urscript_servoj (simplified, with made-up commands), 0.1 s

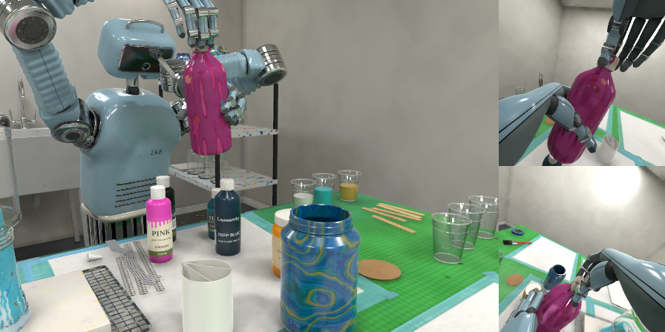R joints 145 63 -70 97 86 -106 85, 538 -81 447, 6 15 -99, 94 -33 0, 45, tips 16 58 127, 25 119 127, 6 120 127, -11 120 122, -28 122 106. L joints 128 54 -74 136 50 -95 161, 525 -65 313, 38 -72 -58, -91 -41 -9, 83, tips 17 -39 129, 24 -138 128, 6 -139 127, -12 -138 122, -27 -137 106. Torso joints 214. Camera 1138 -550 354, -69 69 -19, 71 71 0
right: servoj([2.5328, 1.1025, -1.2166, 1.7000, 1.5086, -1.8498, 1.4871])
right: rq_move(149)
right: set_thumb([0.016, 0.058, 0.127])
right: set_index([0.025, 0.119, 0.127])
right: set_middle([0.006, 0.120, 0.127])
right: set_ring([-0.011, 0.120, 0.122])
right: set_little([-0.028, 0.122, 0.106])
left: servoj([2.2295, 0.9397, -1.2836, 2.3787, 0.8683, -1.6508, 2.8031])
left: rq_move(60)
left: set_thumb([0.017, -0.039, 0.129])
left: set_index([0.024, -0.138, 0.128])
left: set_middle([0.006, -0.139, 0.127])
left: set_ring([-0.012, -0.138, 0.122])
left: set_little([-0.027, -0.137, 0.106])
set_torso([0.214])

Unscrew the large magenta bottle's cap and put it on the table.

right: servoj([2.5324, 1.1036, -1.2155, 1.7027, 1.5094, -1.8477, 1.4846])
right: rq_move(164)
right: set_thumb([0.016, 0.063, 0.126])
right: set_index([0.025, 0.114, 0.127])
right: set_middle([0.006, 0.115, 0.127])
right: set_ring([-0.011, 0.115, 0.122])
right: set_little([-0.028, 0.117, 0.106])
left: servoj([2.2323, 0.9435, -1.2776, 2.3733, 0.8836, -1.6475, 2.7909])
left: rq_move(95)
left: set_thumb([0.018, -0.052, 0.130])
left: set_index([0.024, -0.125, 0.129])
left: set_middle([0.006, -0.131, 0.127])
left: set_ring([-0.011, -0.135, 0.123])
left: set_little([-0.027, -0.137, 0.107])
